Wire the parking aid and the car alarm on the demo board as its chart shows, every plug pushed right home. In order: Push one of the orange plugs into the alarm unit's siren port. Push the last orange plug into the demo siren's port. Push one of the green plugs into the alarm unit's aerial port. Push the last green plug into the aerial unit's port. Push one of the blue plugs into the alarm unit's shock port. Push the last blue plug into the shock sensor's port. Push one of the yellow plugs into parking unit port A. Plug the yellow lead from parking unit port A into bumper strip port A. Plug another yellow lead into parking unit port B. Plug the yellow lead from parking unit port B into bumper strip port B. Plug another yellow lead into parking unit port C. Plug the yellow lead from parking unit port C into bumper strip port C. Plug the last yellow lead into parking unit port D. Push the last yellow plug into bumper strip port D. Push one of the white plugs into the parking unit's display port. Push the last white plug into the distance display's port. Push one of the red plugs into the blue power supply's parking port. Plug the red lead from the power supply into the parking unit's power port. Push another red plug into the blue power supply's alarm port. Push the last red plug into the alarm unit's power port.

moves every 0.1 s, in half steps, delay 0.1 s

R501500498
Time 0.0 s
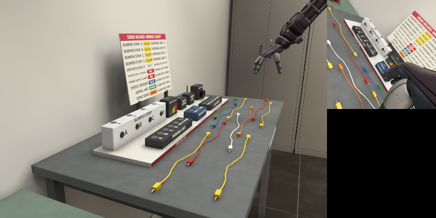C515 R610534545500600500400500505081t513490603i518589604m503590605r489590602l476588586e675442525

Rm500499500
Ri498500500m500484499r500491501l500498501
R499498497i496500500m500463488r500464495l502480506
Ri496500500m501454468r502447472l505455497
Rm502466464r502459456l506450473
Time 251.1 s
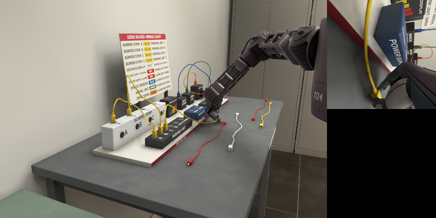C515 R562591558557577528453502588002t512528604i514549605m506537554r492534549l482533544e593506514

R499424496491500516500e559458500
R494406492485498527500e582450495
R482408477481498532500
R464414461481498534500
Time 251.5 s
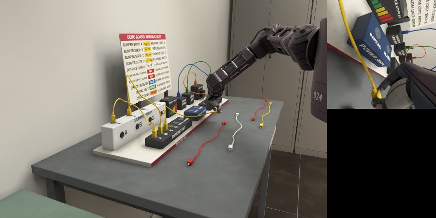C515 R561578557549584524452502588003t512528604i514549605m506538553r492535548l482534543e604498514

R449428450478498535500
R439440442478498535500
R434448437478498535500
R435452435480500536500
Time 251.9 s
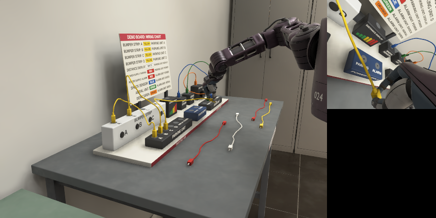C515 R553564549530595513451503587003t512528604i514549605m506538553r492535548l482534543e613493512

R435456435481500534500
R434458437479498533500
R429460439478498535500t502510497r500501499l500501499
R424462444480498536500
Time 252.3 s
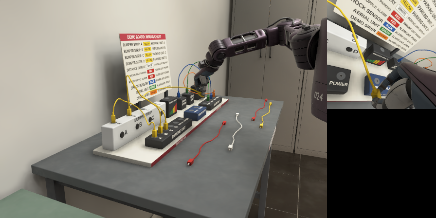C515 R537553534502600498449503586003t512528604i514549605m506538553r492535548l482534543e615494511

R418468454481498534500
R412474467479498533500
R405480482480498536500
R403486496480498536500
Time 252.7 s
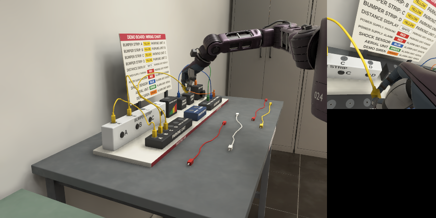C515 R522547525481597485447503585003t513528604i514549605m506538553r492535547l482535543e609497513

R401492506480498536500
R401498514480500536500
R401504518480500536500
R403510519482500536500
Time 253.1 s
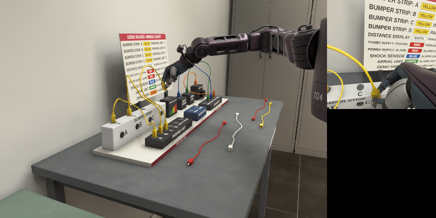C515 R501544524459586470445503584003t513528604i514549605m506538553r492535547l482535543e598501514

R415526516482500534500
R431542513484500529500
R456550511491500520500
R480548508496502511500
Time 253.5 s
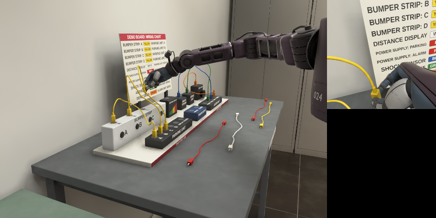C515 R480548528439567458444501583003t513528604i514549605m506538553r492535547l482535543e584507513

R497530503
hold
R503500499
hold
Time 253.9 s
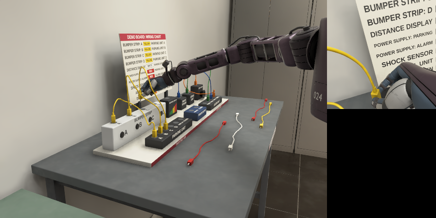C515 R477555529435563457444500583003t513528604i514549605m506538553r492535547l482535543e581509512

hold
R501500496
R502500494
R502502492
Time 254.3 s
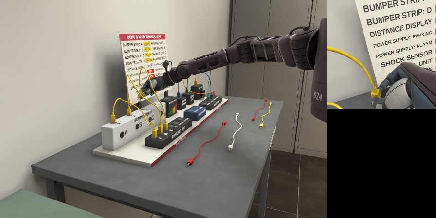C515 R477555529435563457445500583003t513528604i514549605m506538553r492535547l482535543e581509512

R505504491
R506506489501500498500
R508508490
R508508490503500499500
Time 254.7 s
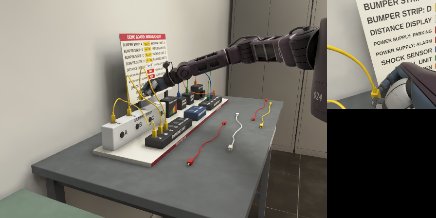C515 R477556528436563457445500583003t513528604i514549605m506538553r492535547l482535543e581509512

R506506489503500499500
R506506487
R506508489501500498500
R502510492
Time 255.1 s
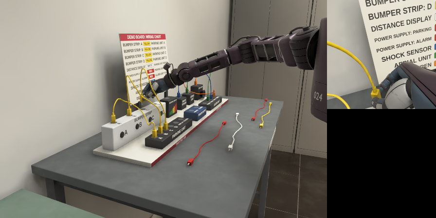C515 R478557527436564458445500583003t513528604i514549605m506538553r492535547l482535543e582509512

R502510494
R501512496
R501510496
R501510496
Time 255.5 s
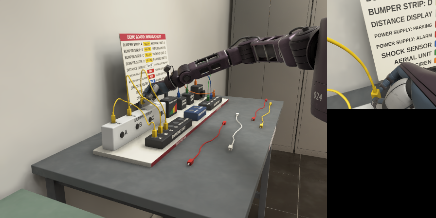C515 R479560526437565458445500583003t513528604i514549605m506538553r492535547l482535543e581510512

R501508496
R501506496
R501504496
hold
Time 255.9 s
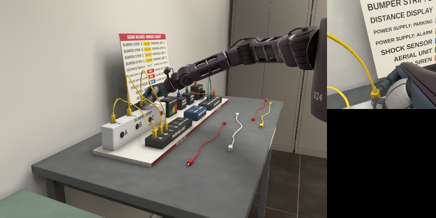C515 R479562526437565458445500583003t513528604i514549605m506538553r492535547l482535543e581510512

hold
hold
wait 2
R502502494
hold
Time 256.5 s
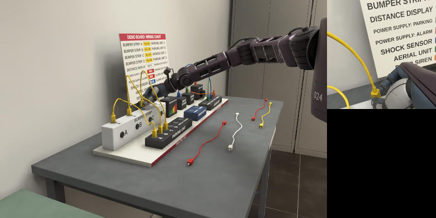C515 R479562526437565458445500583003t513528604i514548605m506538553r492535547l482535543e581510512

hold
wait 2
Rt503518493i503482492m500500501r499501501l500500501
Rt504528487i505473485
R500502494t505530485i507471483
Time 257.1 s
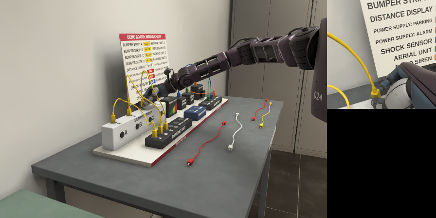C515 R479562526437565458445500583003t513528604i514548605m506538553r492535547l482535543e581510512

R501506492r500500499
R501508492m500500499l500500499
R501508492
R500508494i506470482
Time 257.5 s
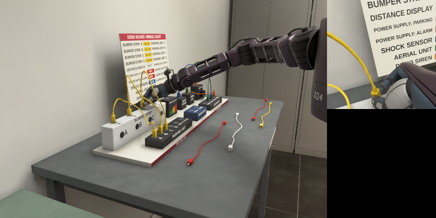C515 R479563526437565458445500583001t514529603i513548605m506538553r491536547l481535543e581511512

R502510494
R502512494
R500514494
R500516494
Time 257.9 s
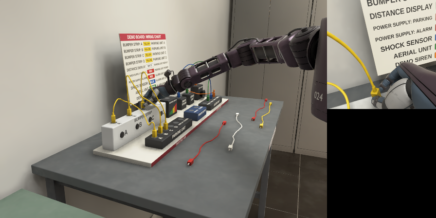C515 R479564526436565458445500583001t514529603i514548605m506538552r491536547l481535542e580511511

R500518494
R498520493
R498518493
R501516492
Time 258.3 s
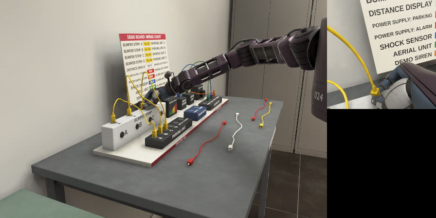C515 R479566526436565458445500583001t515530603i514548605m506538552r491536547l481535542e580512511

Rt502528486i506470482
hold
hold
R499506496501500498500t501515495i503483493
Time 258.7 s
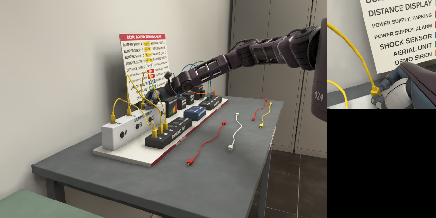C515 R479566526436564458445499583001t515530603i514549605m506538552r491536547l481535542e580512511

R501498498500500500500t501500500i501500500
R498496499t500498500i498502500
Rt499497500i495504500
Rt499493500i498508500m500499502r500500501l500500501
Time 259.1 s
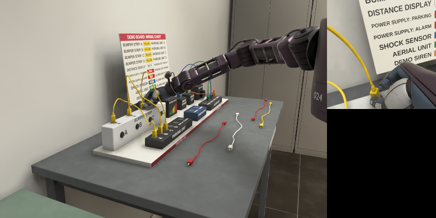C515 R479565526436564458445499583005t515527604i515551605m506538552r491536547l481535542e580512511

R503496499t498492500i498508500m500499506r500497503l501497503
R513482506t498494500m500499507r500498505l500499503
R527462513t498498501m500499506r500499503l501499505
R548444516m500500504r500500502
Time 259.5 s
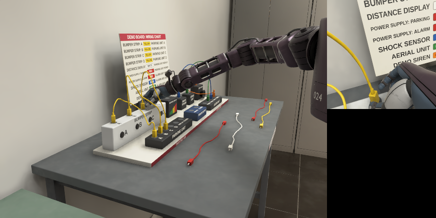C515 R480564527436564458445499583015t514520604i513558605m506536558r491534550l481533545e581511512

R563432512r500500502l501499503
R587444503500496500500l500500501
R602464496503492499500r500500502l500500501
R602480491504486495500r500500502l500500501e597488498
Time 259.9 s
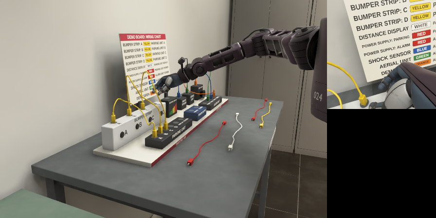C515 R495552531436564458444499583016t513519605i513559605m506536562r491534553l482533549e595502514

R594488489504482493500e597524494
R595496487504476493500m499500501r500500501e599542488
R605502494504474493500r500500501
R611506503504472493500
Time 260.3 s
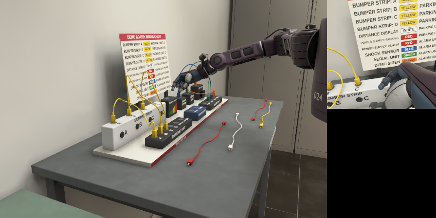C515 R513550530443568454436498577016t513519605i513559605m505536562r491534555l482533550e614503512

R611514509505472491500
R608522516507472492500
R606528522507472492500
R603530525507472492500
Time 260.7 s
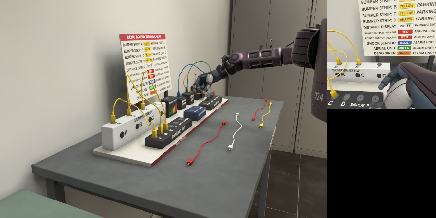C515 R539553533458573447421499562016t513519605i513559605m505536562r491533555l482533550e630512507

R602532529505474491500
R594532527505476491500
R583530523505478491500
R562522516504484493500
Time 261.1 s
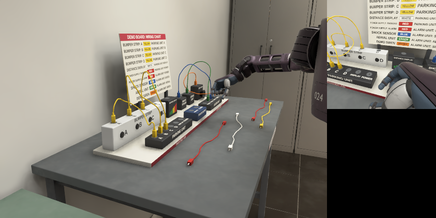C515 R560560538471577444412501547016t513519605i513559605m505536562r491533555l482533550e636518503

R529510507503492497500
hold
hold
hold
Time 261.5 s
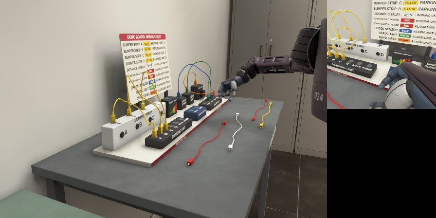C515 R566562540475579443409502542016t513519605i513559605m505536562r491533555l482533550e636519503

hold
R498498499
hold
R496500499
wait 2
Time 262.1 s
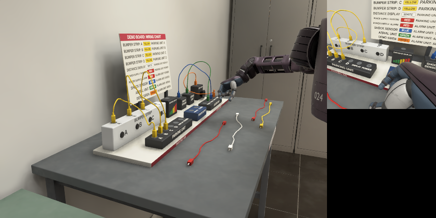C515 R566562541476579443409502542016t513519605i513559605m505536562r491533555l482533550e636519503

hold
R499498497 B497500500
B489500500
B476500500
B463500500
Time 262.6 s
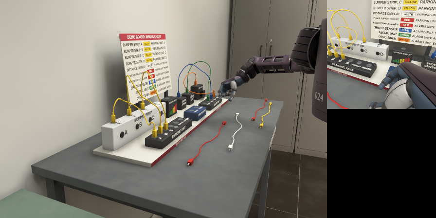C515 R567562541476579443409502542016t513519605i513559605m505536562r491533555l482533550e638519503

B453500500
B447500500
B444500500
B446500500
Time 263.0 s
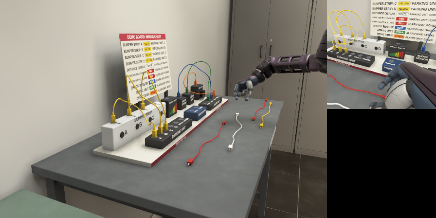C515 R587562542476579443409502542016t513519605i513559605m505536562r491533555l482533550e657519505

B450500500
B458500500
B469500500
B482500500
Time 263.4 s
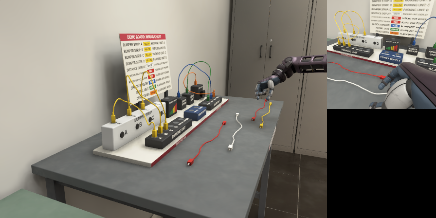C515 R607562544475579443409502542016t513519605i513559605m505536562r491533555l482533550e679519506

R492500498
hold
hold
hold
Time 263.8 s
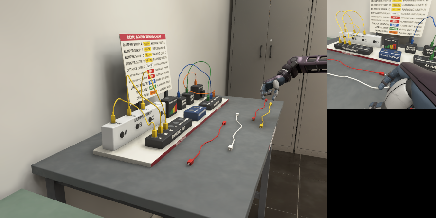C515 R613562544476579443409502542016t513519605i513559605m505536562r491533555l482533550e683519507

hold
hold
hold
hold
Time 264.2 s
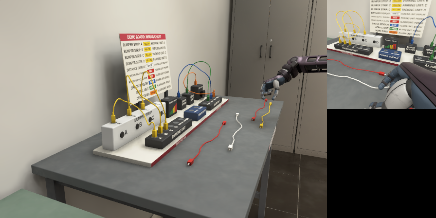C515 R613562544476579443409502542016t513519605i513559605m505536562r491533555l482533550e683519507

R492530499
R489562503
R488580504501500498500
R491580501
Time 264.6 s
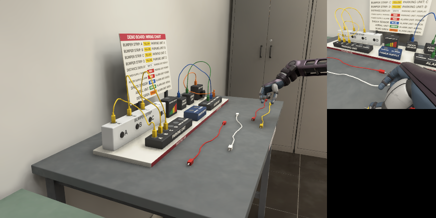C515 R612568545476579443409502542016t513519605i513559605m505536562r491533555l482533550e681522507

R496568499
R499550497
R499528497
hold
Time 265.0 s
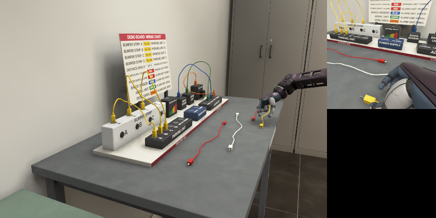C515 R611582545476579443409503542016t513519605i513559605m505536562r491533555l482533550e676529507

hold
hold
hold
R487508487
R478518478
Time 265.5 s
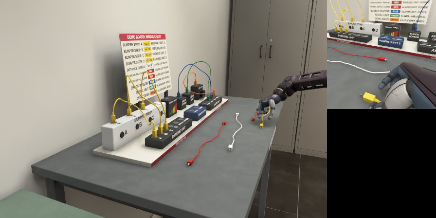C515 R611584545476579443409503542016t513519605i513559605m505536562r491533555l482533550e676530507

R476526477500498500500
R482530484
R490526491
R496520494
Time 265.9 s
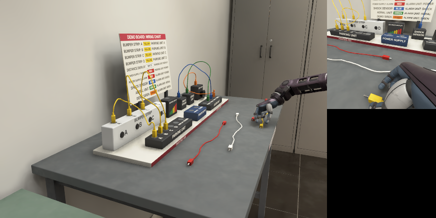C515 R607589542477579443409503541016t513519605i513559605m505536562r491533555l482533550e674533506

R499510496
hold
R499500497
hold
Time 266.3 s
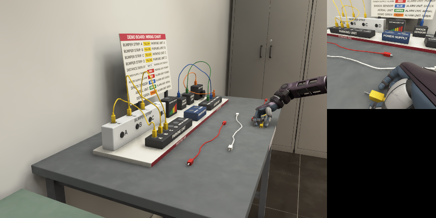C515 R607592541477579443409503541016t513519605i513559605m505536562r491533555l482533550e673535506

hold
Rt500507500i500495500
hold
Rt500506500i500494500
Rt500506500i500494500
Rt500506500i500494500
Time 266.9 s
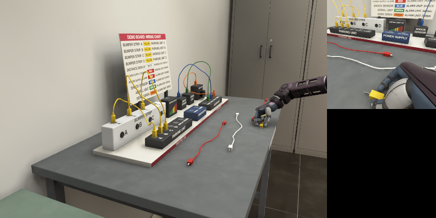C515 R607592541477579443409503541008t513525605i513555606m505536562r491533555l482533550e673535506

Rt500506500i501494500
Rt500504499i500496499
Rt500509497i501492497m500500498r500500499l501500499
Rt501512495i502489495m501500497r500500497l501500498
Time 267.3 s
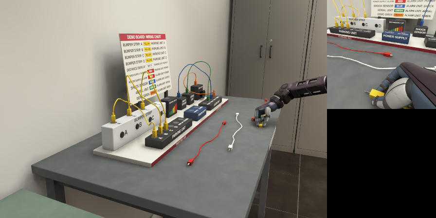C515 R607592541477579443409503541002t513529606i513551606m505536562r491533555l482533550e673535506

Rt500508497i501493497
Rt501506498i501495498m500500497r500500498l500500498
Rm500500497r500500498l500500498
hold
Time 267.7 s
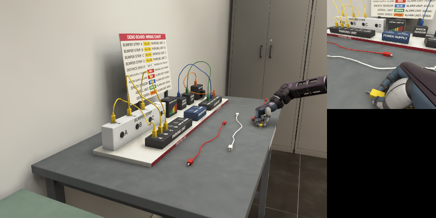C515 R607592541477579443409503541002t513529605i513551605m505537559r492533552l482533547e673535506

Rm500500498r500501498l500501499
hold
R499496497t501508498i501492498l500501499
R499476497t501511497i501489497m500501498r500501499l500501498
R497454497504498501500t501511496r500501498
R496434494516490503500t501511496i502488496m500500498l500501498
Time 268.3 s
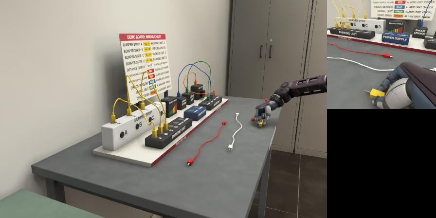C515 R607590541477579443409503541002t513530605i513551605m505537556r492534550l482534545e674534506

R492424493525484506500m500500498r500501498
R477424486531482508500t501512496i502487496
R458434480531480508500t502515495i503485495
R440448476532480506500t501512496i502488496r500501499e492474512
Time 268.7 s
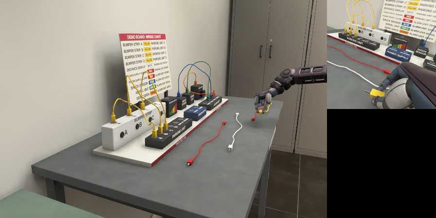C515 R604574540479587456405492531001t513530605i513550606m506538553r492536548l482535543e680527506

R428462474533480509500t501511496e482476515
R425476471533480509500i501489496e476484515
R424484469531480508500
R422486468531482508500
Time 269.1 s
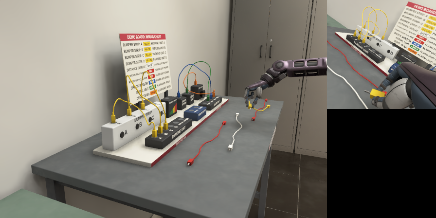C515 R590567536479594475403482513002t513529604i513550606m506538553r492537547l482535543e677522509

R421488470533482509500
R423490471533480509500t501513496i502488496
R424490469533480509500t502515495i503486495
R422490468533480509500t502511496i502489496
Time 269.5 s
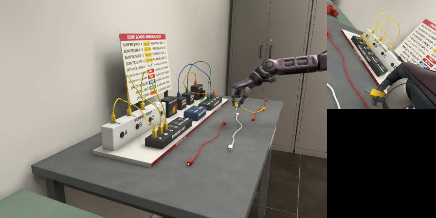C515 R574565530476597494403475494002t513530604i513550606m506538553r492537547l482535543e669519513

R422490468532482506500t501512496i501488495
R424490469532482506500
R424492469533480509500t501511496i501489496
R424492469533480509500
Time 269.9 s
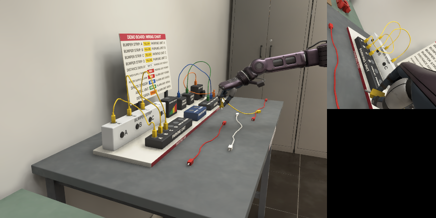C515 R557563525470595512407474475002t513530604i513550605m506538553r492537547l482535543e657514516

R423490471533482509500t501513496i502488496
R426490469531482508500t501515495i502486495
R426490469533480509500t502517494i503483494
R426492469534480507500t501514495i502485495
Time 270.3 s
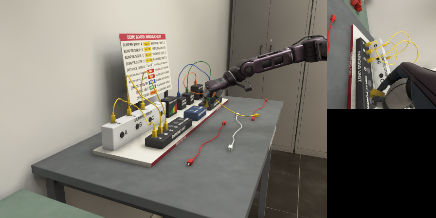C515 R541562520462588529413477457001t513530604i513550605m506538553r492537547l482535543e643509517

R426492469534480507500t501511497i502489496
R424492469533480509500t501513496i503487495
R425494471533482509500t501516494i503484493
R425498471533482509500t501519493i503482493
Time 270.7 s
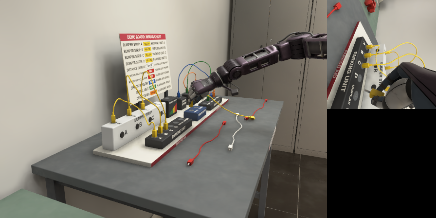C515 R525560515452577542422484440002t513529605i514550605m506537553r492537547l482535543e628506515

R427504472533482509500t502521491i503481491
R433518474533480509500t502523490i502478490
R444534478529482507500t503524490i502477489
R465544484520488504500t503523490
